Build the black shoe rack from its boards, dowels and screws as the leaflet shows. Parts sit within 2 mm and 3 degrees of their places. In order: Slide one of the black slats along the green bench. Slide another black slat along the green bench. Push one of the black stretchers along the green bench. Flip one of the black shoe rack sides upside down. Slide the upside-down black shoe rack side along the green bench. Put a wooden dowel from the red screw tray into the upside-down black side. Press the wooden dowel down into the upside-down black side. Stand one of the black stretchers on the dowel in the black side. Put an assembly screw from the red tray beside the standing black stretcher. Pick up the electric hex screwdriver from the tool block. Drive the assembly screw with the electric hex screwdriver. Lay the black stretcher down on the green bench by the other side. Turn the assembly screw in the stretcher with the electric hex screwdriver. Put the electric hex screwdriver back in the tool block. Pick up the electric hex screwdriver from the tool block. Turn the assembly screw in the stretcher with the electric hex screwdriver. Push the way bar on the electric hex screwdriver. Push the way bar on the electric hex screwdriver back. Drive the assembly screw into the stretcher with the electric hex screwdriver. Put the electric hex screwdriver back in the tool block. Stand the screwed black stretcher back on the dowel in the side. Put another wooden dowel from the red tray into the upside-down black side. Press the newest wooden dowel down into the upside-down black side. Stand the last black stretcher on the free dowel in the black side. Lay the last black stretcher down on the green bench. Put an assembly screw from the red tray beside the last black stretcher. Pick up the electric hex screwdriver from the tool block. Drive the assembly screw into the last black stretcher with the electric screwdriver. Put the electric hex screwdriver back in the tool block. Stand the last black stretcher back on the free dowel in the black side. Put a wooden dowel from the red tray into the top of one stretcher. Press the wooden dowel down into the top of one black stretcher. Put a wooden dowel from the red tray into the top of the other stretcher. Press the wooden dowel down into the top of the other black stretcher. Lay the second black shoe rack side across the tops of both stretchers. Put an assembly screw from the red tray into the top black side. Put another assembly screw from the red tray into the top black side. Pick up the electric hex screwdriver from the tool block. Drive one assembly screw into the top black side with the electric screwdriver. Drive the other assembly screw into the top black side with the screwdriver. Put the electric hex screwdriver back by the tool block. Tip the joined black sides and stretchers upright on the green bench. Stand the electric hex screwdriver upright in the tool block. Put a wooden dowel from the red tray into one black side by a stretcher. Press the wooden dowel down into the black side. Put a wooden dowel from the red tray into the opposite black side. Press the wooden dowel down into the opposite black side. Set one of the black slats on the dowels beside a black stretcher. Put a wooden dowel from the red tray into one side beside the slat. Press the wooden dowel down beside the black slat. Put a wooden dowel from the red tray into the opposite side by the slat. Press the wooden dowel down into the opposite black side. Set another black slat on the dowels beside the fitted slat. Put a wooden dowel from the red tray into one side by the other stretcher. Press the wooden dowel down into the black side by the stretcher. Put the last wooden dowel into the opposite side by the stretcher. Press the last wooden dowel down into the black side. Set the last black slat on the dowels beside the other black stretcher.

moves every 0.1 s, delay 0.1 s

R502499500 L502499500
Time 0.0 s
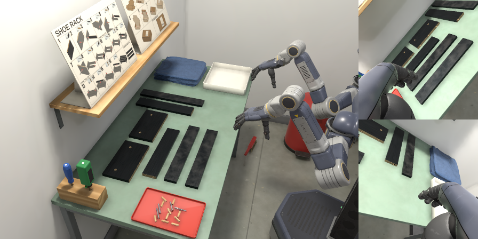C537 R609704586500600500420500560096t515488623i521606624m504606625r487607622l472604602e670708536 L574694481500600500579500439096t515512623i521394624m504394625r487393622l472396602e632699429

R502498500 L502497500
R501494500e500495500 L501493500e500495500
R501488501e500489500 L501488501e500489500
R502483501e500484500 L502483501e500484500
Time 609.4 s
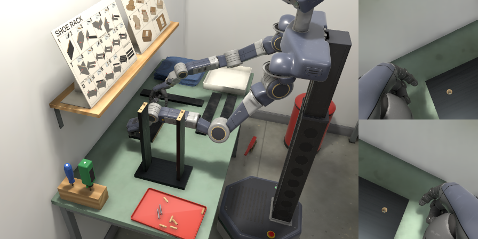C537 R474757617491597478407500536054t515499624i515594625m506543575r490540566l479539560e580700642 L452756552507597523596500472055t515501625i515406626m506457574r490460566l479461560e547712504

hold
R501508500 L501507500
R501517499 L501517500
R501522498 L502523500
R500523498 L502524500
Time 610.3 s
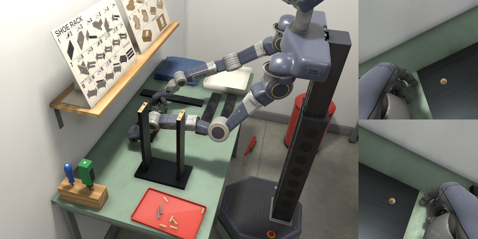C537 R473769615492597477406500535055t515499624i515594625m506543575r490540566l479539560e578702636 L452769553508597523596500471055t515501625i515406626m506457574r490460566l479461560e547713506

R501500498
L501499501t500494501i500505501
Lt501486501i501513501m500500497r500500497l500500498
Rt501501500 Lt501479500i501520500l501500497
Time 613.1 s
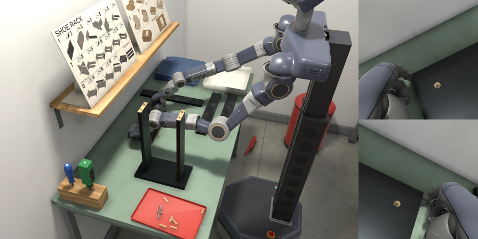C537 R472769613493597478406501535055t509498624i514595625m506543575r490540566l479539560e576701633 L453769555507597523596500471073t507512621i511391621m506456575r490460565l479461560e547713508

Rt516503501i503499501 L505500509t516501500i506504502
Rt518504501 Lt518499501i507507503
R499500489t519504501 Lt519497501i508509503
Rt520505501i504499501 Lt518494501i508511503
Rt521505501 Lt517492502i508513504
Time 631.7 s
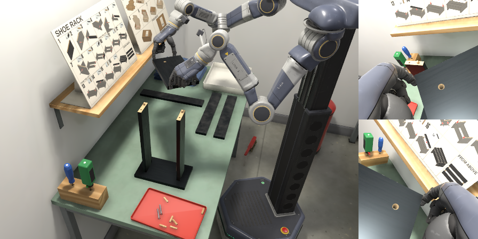C537 R486664575507598481404502472054t512499624i515594625m506544574r490541566l479539560e558650641 L506663516492597523594500534054t512500624i515406625m506456575r490460565l479461560e579671484

B500500514
B500500515
Ri504497501 B500500515
B500500516
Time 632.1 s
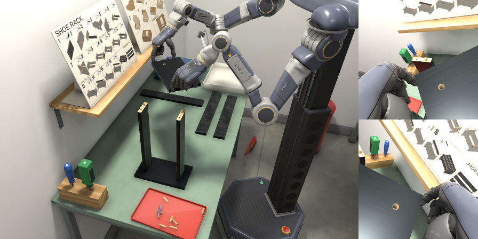C537 R486664569508598481405502468054t511499624i515594625m506544574r490541566l479539560e554650638 L508663511491597523593500538055t512500624i515406625m506456575r490460565l479461560e582671481

Rt527506500 Li503504501 B500500517
Lt525496500 B500500517
B500500517
B500500517
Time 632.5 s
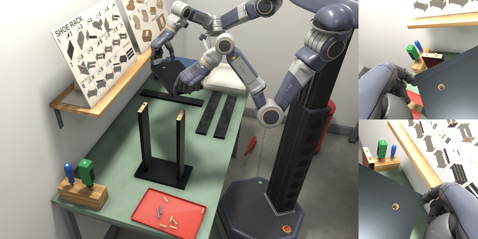C537 R485664561509598481407502463054t512500624i515594625m506544574r490541566l479539560e550650634 L510663505490597522591500542055t512501624i515406625m506456575r490460565l479461560e586671479

B500500517
B500500517
B500500517
Li504503501 B500500516
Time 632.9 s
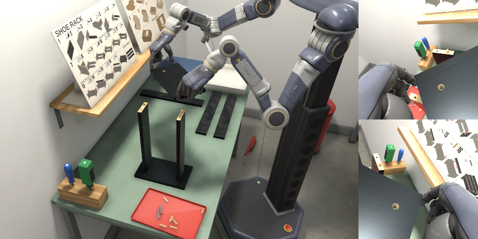C537 R485664554510598482409502459054t512500624i515594625m506544574r490541566l479539560e546650630 L512663498489597522588500547054t512500624i515406625m506456575r490460565l479461560e590671477

B500500515
Rt527505499 B500500514
B500500513
B500500512
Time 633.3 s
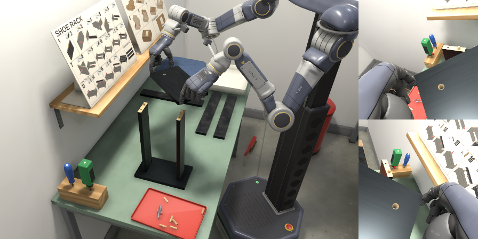C537 R485664547511598482411502454054t512500624i515594625m506544574r490541566l479539560e542650625 L515663493488597521586500551054t512500624i515406625m506456575r490460565l479461560e593671475

Ri503497502 B500500511
B500500509
B501500507
Rt527504500 Lt525496499 B501500506
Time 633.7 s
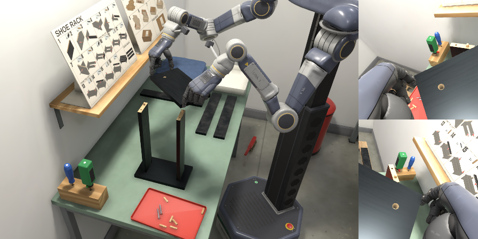C537 R485664542511598483413502451054t512500624i515595626m506544574r490541566l479539560e540650622 L517663489487597521584500554054t512500624i515406625m506456575r490460565l479461560e596671473

Ri503496500 B500500505
B499500503
hold
hold
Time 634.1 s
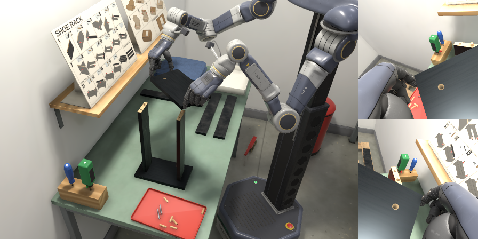C537 R485664539512598483413502450054t512500624i515594626m506544574r490541566l479539560e539650621 L518663487487597521583499555054t512500624i515406625m506456575r490460565l479461560e597671473

B500500501
Rt527505499
Ri504497500 B500500502
Lt526496500 B500500503
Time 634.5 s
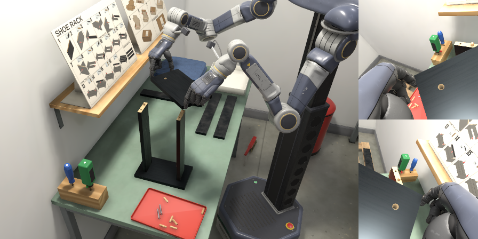C537 R485664539512598483413502450054t511500624i515594626m506544574r490541566l479539560e539650621 L518663487487597520583500555054t512500624i515406625m506456575r490460565l479461560e597671473

B500500504
B500500504
Li505504500 B500500504
B501500504
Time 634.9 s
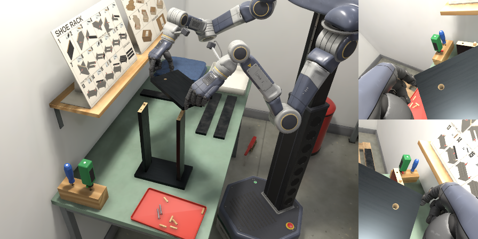C537 R485664538512598483414502449054t512500624i515594625m506544574r490541566l479539560e538650620 L519663485487597520583500556054t512500624i515406625m506456575r490460565l479461560e598671472

B501500505
B500501506
Ri503497501 Li504504501 B500501506
B500500507
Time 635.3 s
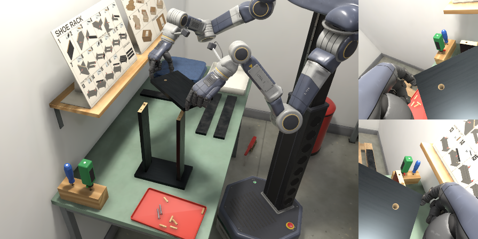C537 R485664535512598483415502448054t512500624i515594625m506544574r490541566l479539560e537650618 L520663484486597520582499558054t512500624i515406625m506456575r490460565l479461560e599671472

Li504504502 B500500507
B500500507
Lt526497499 B500500507
Ri504497501 B500500508
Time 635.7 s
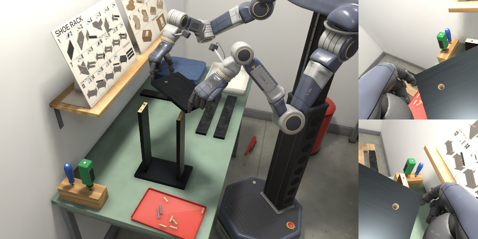C537 R486664532512598484416502446054t512500624i515594625m506544574r490541566l479539560e535650616 L521663481486597520580500559054t512500624i515406625m506456575r490460565l479461560e601671471

B500500509
B500500509
B500500508
B500500508
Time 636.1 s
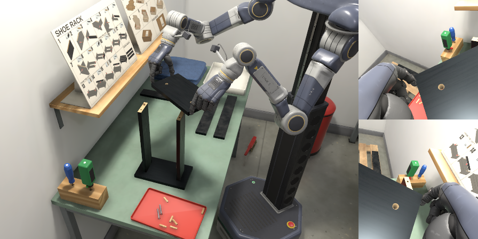C537 R486664528513598484417502444054t512500624i515594625m506544574r490541566l479539560e534650613 L523663478485597519579500562054t512500624i515406626m506456575r490460565l479461560e603671470

B500500509
B500500509
Rt527504499i503497502 B500500509
R510499490 B500500509
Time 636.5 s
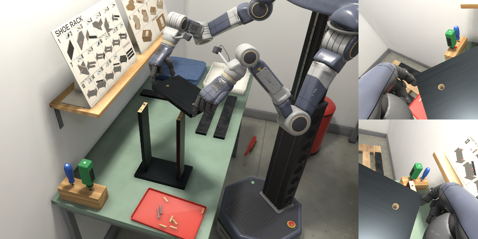C537 R487664524513598484419502442054t512500624i515594625m506544574r490541566l479539560e532650611 L525663475485597519577500564054t512500624i515406626m506456575r490460565l479461560e605671469

B500500509
B500500508
Ri503497500 Li504504500 B500500508
B500500508
